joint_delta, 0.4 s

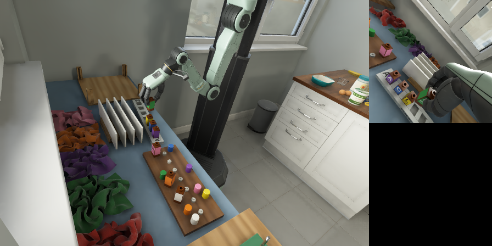R joints 35 2 136 -3 -98 -9, 438 -255 155, -5 -13 -99, 86 -51 3, 25, tips 19 34 148, 31 78 150, 8 78 149, -13 51 67. Torso joints 630. Base. Camera 1262 152 709, -79 -20 -58, -36 92 17

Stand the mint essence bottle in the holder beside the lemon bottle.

R507446430425615596485t502517495i499492498m500492497r500500500
